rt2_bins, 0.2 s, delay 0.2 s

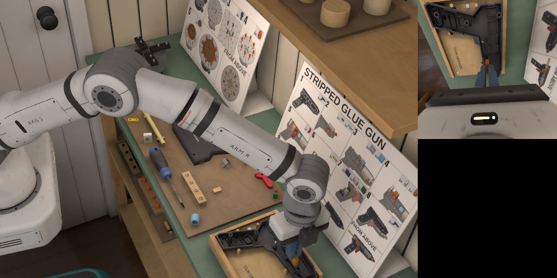R 634 -361 92, 0 0 -100, 99 16 0, 6. Base. Camera 290 -936 1035, 20 69 -69, 96 -27 0

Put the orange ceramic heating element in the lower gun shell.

0 128 128 125 128 128 128 255 128 128 128
